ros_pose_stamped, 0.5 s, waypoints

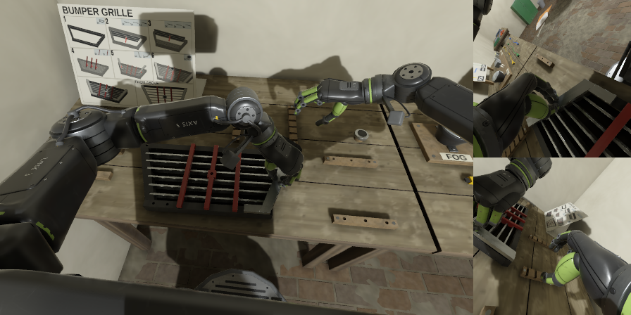R 552 -145 114, 8 41 -91, 17 89 42, 56, tips 15 11 124, 23 82 125, 6 82 125, -10 40 66, -22 39 60. L 378 -71 57, 8 -2 -100, 33 94 1, 3, tips 15 -37 124, 23 -55 125, 6 -55 125, -10 -41 66, -22 -39 60. Base. Head 6 55. Camera 95 6 545, 57 6 -82, 11 -99 0
right_pose: {position: {x: 0.5516, y: -0.1448, z: 0.1138}, orientation: {x: 0.092, y: 0.972, z: 0.214, w: 0.023}}
right_gripper: {position: 0.0560}
right_thumb: {thumb_x: 0.0148, thumb_y: 0.0113, thumb_z: 0.1242}
right_index: {index_x: 0.0235, index_y: 0.0822, index_z: 0.1251}
right_middle: {middle_x: 0.0062, middle_y: 0.0823, middle_z: 0.1252}
right_ring: {ring_x: -0.0103, ring_y: 0.0401, ring_z: 0.0657}
right_little: {little_x: -0.0216, little_y: 0.0388, little_z: 0.0599}
left_pose: {position: {x: 0.3780, y: -0.0707, z: 0.0568}, orientation: {x: 0.170, y: 0.985, z: -0.003, w: 0.039}}
left_gripper: {position: 0.0026}
left_thumb: {thumb_x: 0.0150, thumb_y: -0.0374, thumb_z: 0.1244}
left_index: {index_x: 0.0235, index_y: -0.0546, index_z: 0.1246}
left_middle: {middle_x: 0.0063, middle_y: -0.0554, middle_z: 0.1255}
left_ring: {ring_x: -0.0101, ring_y: -0.0406, ring_z: 0.0664}
left_little: {little_x: -0.0217, little_y: -0.0390, little_z: 0.0597}
base: {forward: 0.0000, left: 0.0000, turn_left: 0.000}
head: {pan: 0.106, tilt: 0.961}

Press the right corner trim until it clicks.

right_pose: {position: {x: 0.5516, y: -0.1446, z: 0.1137}, orientation: {x: 0.092, y: 0.972, z: 0.214, w: 0.023}}
right_thumb: {thumb_x: 0.0149, thumb_y: 0.0113, thumb_z: 0.1242}
right_index: {index_x: 0.0235, index_y: 0.0824, index_z: 0.1251}
right_middle: {middle_x: 0.0062, middle_y: 0.0824, middle_z: 0.1251}
right_ring: {ring_x: -0.0103, ring_y: 0.0400, ring_z: 0.0656}
right_little: {little_x: -0.0211, little_y: 0.0392, little_z: 0.0596}
left_pose: {position: {x: 0.3777, y: -0.0675, z: 0.0385}, orientation: {x: 0.170, y: 0.985, z: 0.002, w: 0.033}}
left_gripper: {position: 0.0028}
left_thumb: {thumb_x: 0.0151, thumb_y: -0.0380, thumb_z: 0.1243}
left_index: {index_x: 0.0243, index_y: -0.0569, index_z: 0.1262}
left_middle: {middle_x: 0.0059, middle_y: -0.0557, middle_z: 0.1254}
left_ring: {ring_x: -0.0102, ring_y: -0.0406, ring_z: 0.0666}
left_little: {little_x: -0.0213, little_y: -0.0383, little_z: 0.0596}
base: {forward: 0.0000, left: -0.0001, turn_left: 0.000}
